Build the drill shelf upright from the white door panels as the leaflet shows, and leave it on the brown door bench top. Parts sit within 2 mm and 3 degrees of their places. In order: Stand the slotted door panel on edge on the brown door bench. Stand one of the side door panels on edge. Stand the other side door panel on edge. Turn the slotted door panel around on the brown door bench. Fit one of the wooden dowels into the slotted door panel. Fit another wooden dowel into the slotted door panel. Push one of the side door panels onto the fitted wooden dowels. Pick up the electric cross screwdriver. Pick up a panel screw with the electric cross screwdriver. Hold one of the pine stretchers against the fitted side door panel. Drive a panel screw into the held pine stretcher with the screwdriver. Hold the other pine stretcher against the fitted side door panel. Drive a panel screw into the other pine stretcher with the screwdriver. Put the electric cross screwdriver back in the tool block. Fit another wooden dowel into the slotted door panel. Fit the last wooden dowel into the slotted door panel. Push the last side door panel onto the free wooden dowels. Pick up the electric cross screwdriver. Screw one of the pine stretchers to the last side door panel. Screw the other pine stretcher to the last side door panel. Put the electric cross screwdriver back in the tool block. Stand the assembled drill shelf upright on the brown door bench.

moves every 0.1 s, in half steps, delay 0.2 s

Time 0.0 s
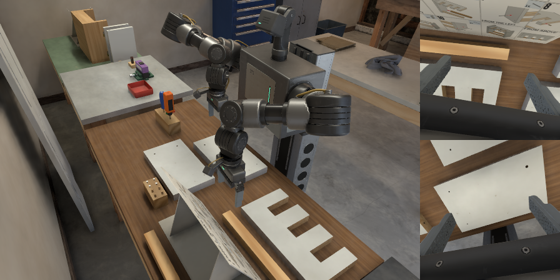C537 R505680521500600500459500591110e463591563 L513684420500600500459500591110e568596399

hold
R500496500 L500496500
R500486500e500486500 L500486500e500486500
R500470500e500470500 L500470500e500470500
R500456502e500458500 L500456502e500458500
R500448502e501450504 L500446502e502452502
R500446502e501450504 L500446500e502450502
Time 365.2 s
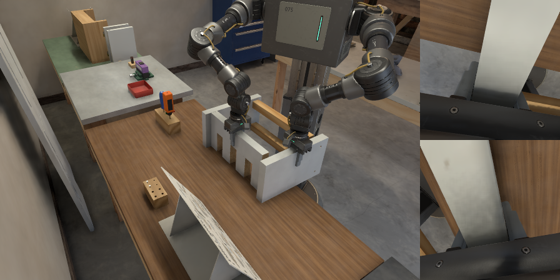C537 R527705517500600500415500448035e488603551 L583705483501600499448501585035e623600455

L496498509502500502500
L496498511
L494498511e496504503
R502500502 L494498511e494504503
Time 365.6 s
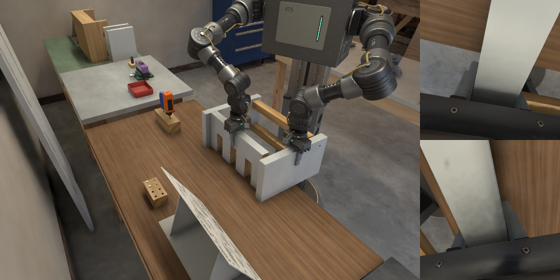C537 R527705517500600500415500448035e488604551 L583705484501600499448501585035e622600456

R502500500 L494498513e493502503
R504500497 L492498514e493502503
L491498516e489504506
R505500495 L491498518e487504507
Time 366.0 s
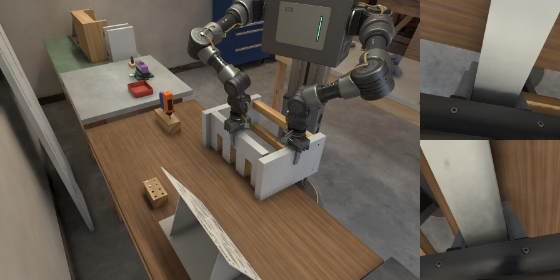C537 R527705517500600500415500448035e488604551 L582705486501600500447501585035e621600456

R507500493 L489498518e489504506
L488498521e494504503
R506500491 L488498521e494502503
R508500490 L488498521e487502507
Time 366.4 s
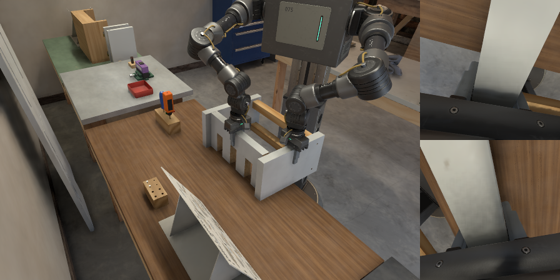C537 R527705517500600500415500448035e488604551 L581705487502600499446502584035e619601457

Le493502503
Le493504503
Le494502503
hold
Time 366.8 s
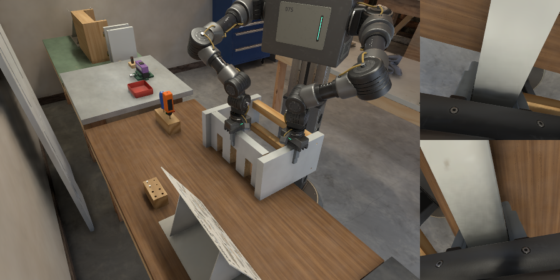C537 R527705517500600500415500448035e488604551 L581705487502600499446502584035e619601457

hold
R506500491 L489498518
R505500493 L489498516
R503500495 L490498514502504502500
R502500498 L494496511502502502500
R502500500 L496496509502500500500e496498501
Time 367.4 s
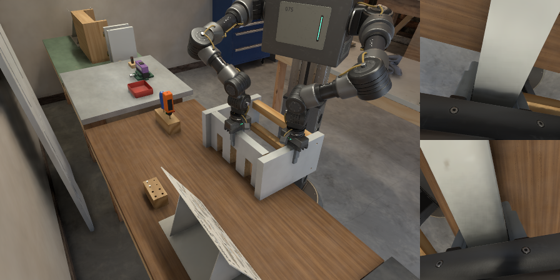C537 R527705517500600500415500448035e488604551 L581705487502600499446502584035e619601457

R500500502 L499504506502500500531e496498501
L499502504500498498500
L501502504
hold
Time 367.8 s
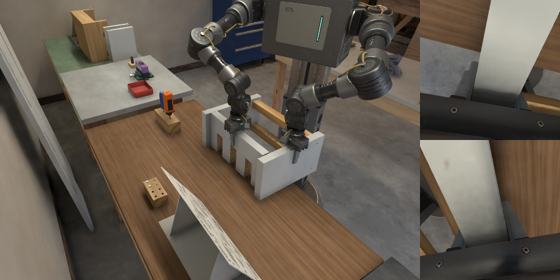C537 R527705517500600500415500448035e488604551 L581705488501600500446501584039e619600457

hold
hold
hold
hold
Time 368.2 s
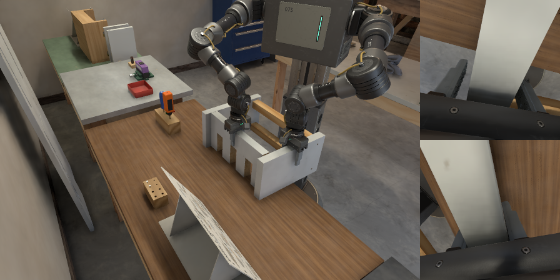C537 R527705517500600500415500448035e488604550 L581706488502600499445502584066e618600457

hold
hold
L500500498
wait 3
L500484502
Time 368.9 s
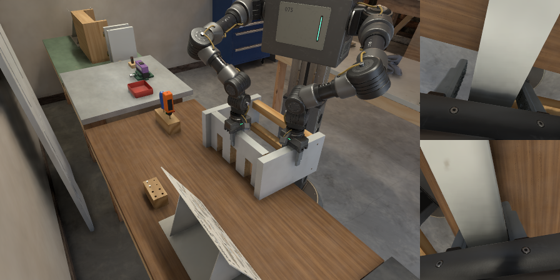C537 R527705517500600500415500448035e488604550 L581706487503600499445502584066e618600457

L500468502
L500444500
L498426498502498502500
L495420495507496507500
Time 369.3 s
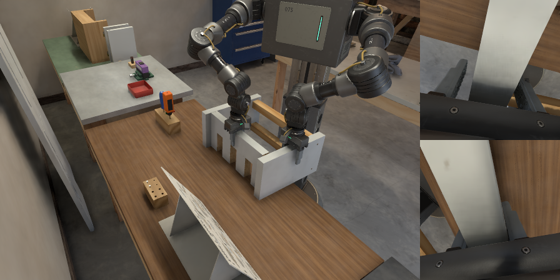C537 R527705517500600500415500448035e488604550 L581703488502600499445502584066e618598457

L490424490511494516500e553446478
L487446484519490525500
L480464479527486534521
L476480472530482541500
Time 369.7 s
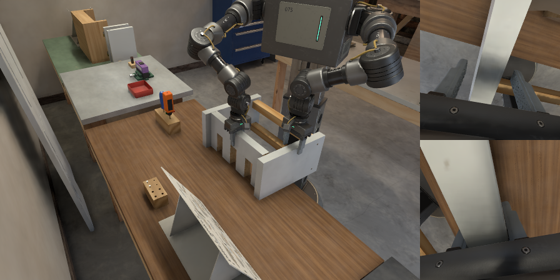C537 R527705517500600500415500448035e488604550 L580688486497600503443496582066e625588453

L474488468533482545540
L474492468533480547528
L471490467533480547500
L473490466533480547500e590550513
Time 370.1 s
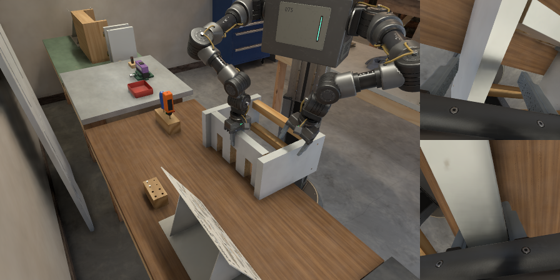C537 R527705517500600500415500448035e488604551 L576683482475595519440469574089e648591448

L473490464533480547500
L475492464534480549500
L477492464534480549500
L478490461533480547500
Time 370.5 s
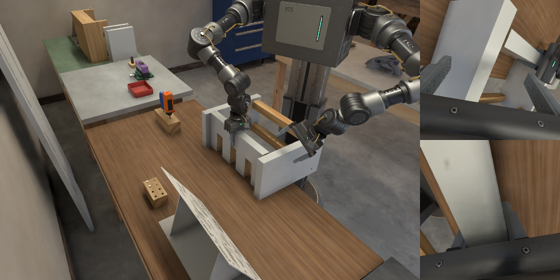C537 R527705517500600500415500448035e488604551 L570681475441573535448432552110e667601450

L476490462533480547500
L479502463531480545500
L484520468528482541500
L487552472525486534500
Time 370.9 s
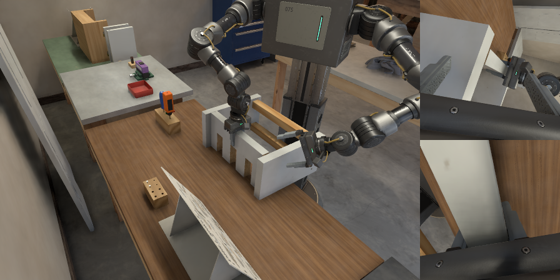C537 R527705517500600500415500448035e488604551 L565678467418541539468409527110e675614455

L490580479519488527500
L491610485516490521500
L492624491511492516500
L490616502508494513500
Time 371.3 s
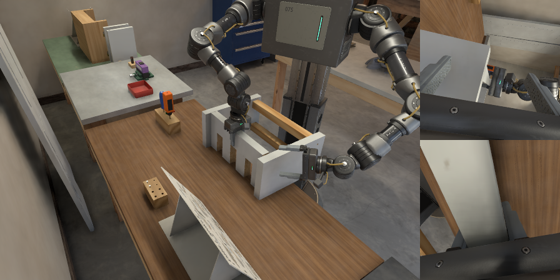C537 R527705517500600500415500448035e488604551 L562684461408516536487401510110e671633464

L488594510508494509500
L486562521505496505500
L484538525
L486518521502498500500
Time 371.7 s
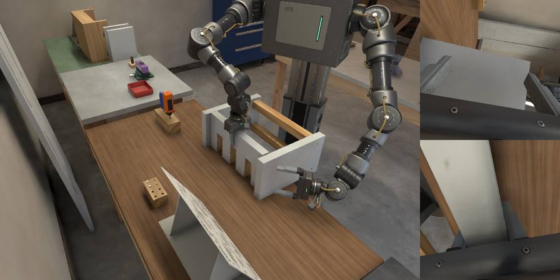C537 R527705517500600500415500448035e488604551 L560708459405502532498400501110e653652478

L489506516
hold
hold
L500500502
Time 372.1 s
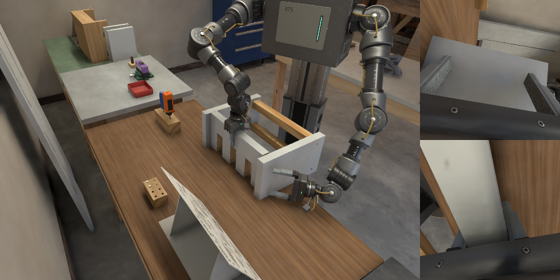C537 R527705517500600500415500448035e488604551 L558713463405500531499400499110e648656483

hold
hold
R502500500 L499500504
L495500507
R504500497 L494498509
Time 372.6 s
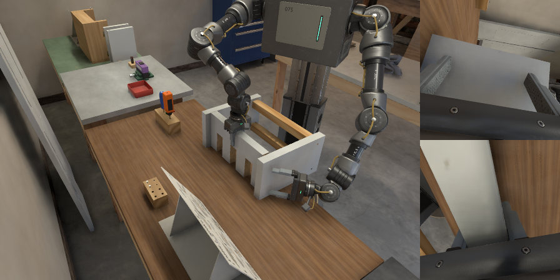C537 R527705517500600500415500448035e488604551 L557713464405501531499400499110e648656483

R505500495 L492498512
R507500493 L491498516
R508500488 L486498521
R510500486 L482498526500502502500
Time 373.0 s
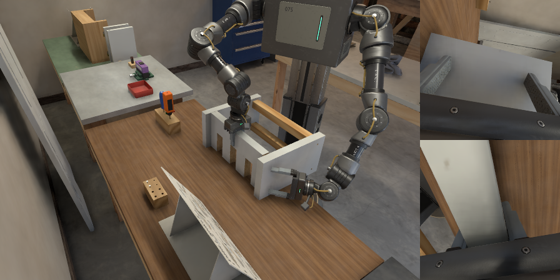C537 R527705517500600500415500448035e488604551 L557713465405501530499400499109e649656483

R511500484 L478496533
R513500483 L476496535
R513500481 L475496537
hold
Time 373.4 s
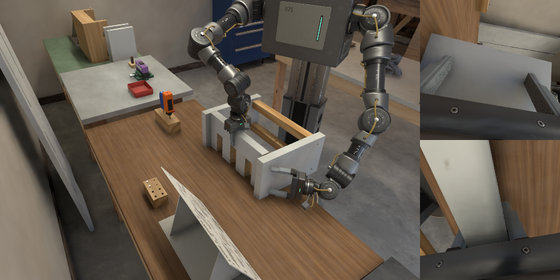C537 R527705517500600500415500448035e488604551 L557713465404501528499400500109e651656483

hold
L476496535498508500500
L475496537491508496500
L473496540484508491500
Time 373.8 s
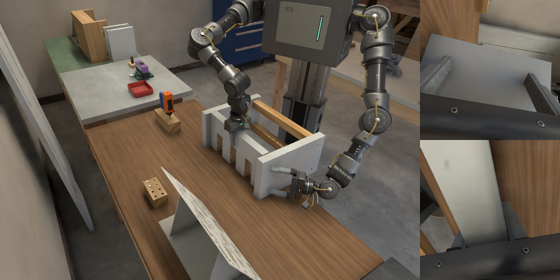C537 R527705517500600500415500448035e488604551 L557713465404501527498400500109e652656483

L471498540493510497500
L471498542507510507500
L471498540515510513500
L471498538515508513500
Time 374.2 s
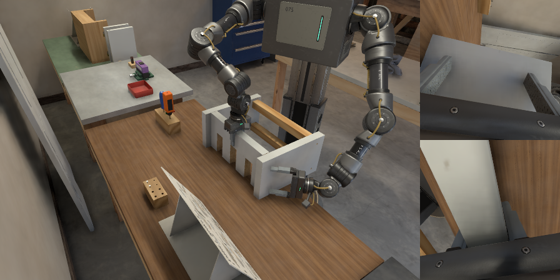C537 R527705517500600500415500448035e488604551 L556713466404502527498400500109e654655482

L471498540507508507500
L469496540495508497500
L469496540488508492500
L469496540484508491500
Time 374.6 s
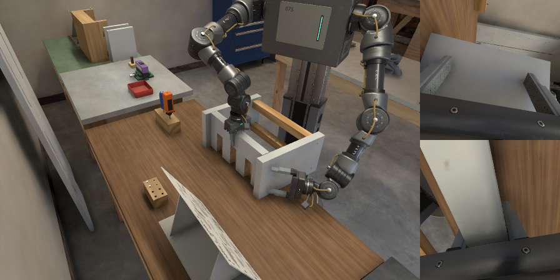C537 R527705517500600500415500448035e488604551 L556713466404501528499400500109e650657484

L467496543493508497500
L466498545507508507500
L465498543517510513500
L469498539517510513500
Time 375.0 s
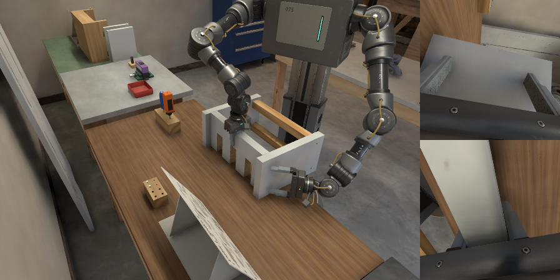C537 R527705517500600500415500448035e488604551 L556713466404502527498400500109e654655482

L469498540507510507500
L469496542495508497500
L469496540486508492500
L469496540484508491500
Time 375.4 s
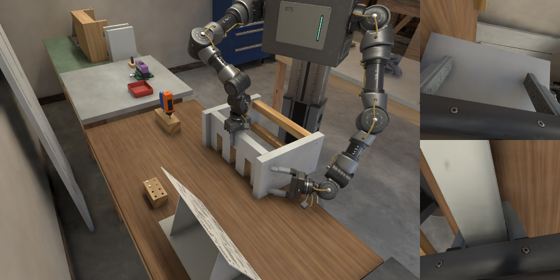C537 R527705517500600500415500448035e488604551 L556713466404501528499400500109e650657484

L467496543493508497500
L466498545507508507500
L465498543517508515500
L469498539517510513500
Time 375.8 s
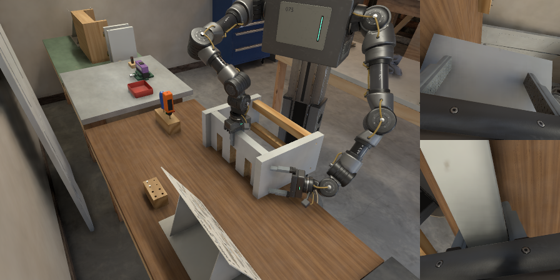C537 R527705517500600501415500448035e488604551 L556713466404503527497400500108e655655482

L469498539507510507500
L467496541495508497500
L467496541486508492500
L467494539484508493500
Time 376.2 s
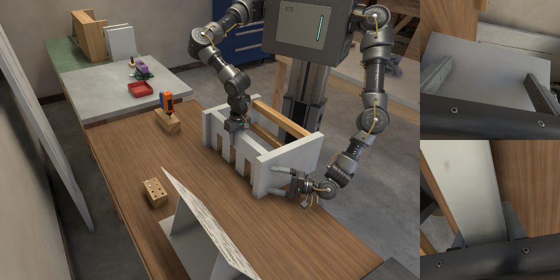C537 R527705517500600501415500448035e488604551 L556713467404501528499400499109e650657484

L467496541493508497500
L466496545507508507500
L465498543517508513500
L467498539515508513500
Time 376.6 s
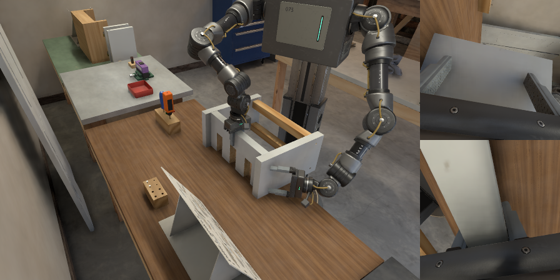C537 R527705517500600501415500448035e488604551 L556713467404503527497400500108e654655482

L467498539507508507500
L467496541495508497500
L467496539486508492500
L467494539484508491500
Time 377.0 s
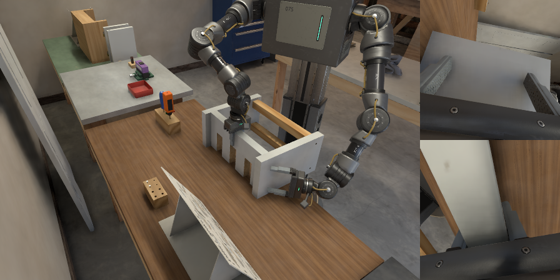C537 R527705517500600501414500448035e488604551 L556713467404501528499400499109e651657485

L465496543493508497500
L464498546507508507500
L463498544517510513500
L467498539517510513500
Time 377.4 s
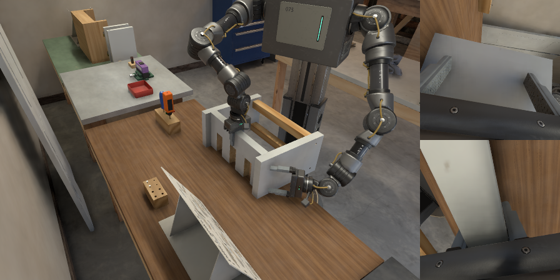C537 R527705517500600501414500448035e488604551 L556713467404503527497400500108e655655482

L467498539507508507500
L467496539496508499500
L467496539486508492500
L467494539484508493500
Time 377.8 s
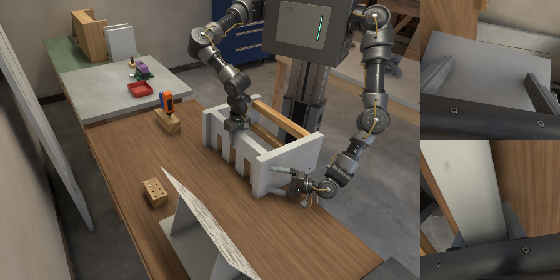C537 R527705517500600501414500448035e488604551 L556713467404501528498400499109e651657484

L465496541493506497500
L463498544507508507500
L465498541517508513500
L467498539517508513500
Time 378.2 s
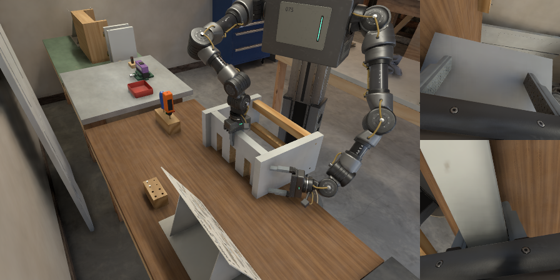C537 R527705517500600501414500449035e488604551 L556713467404502527498400500108e654656482

L467498539507508507500
L467496539495508497500
L467496539486508492500
L467494539484508493500
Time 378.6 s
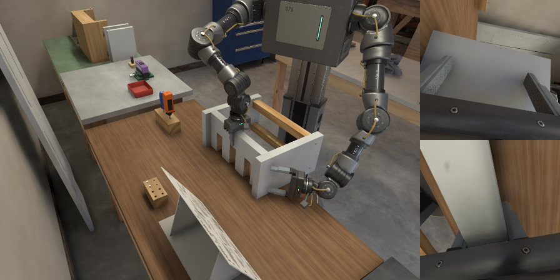C537 R527705517499600501414500449035e488604551 L556713467404501528499400499109e651657485

L465496541493508497500
L463496544507508507500
L463498542517508513500
L467498539516508511500
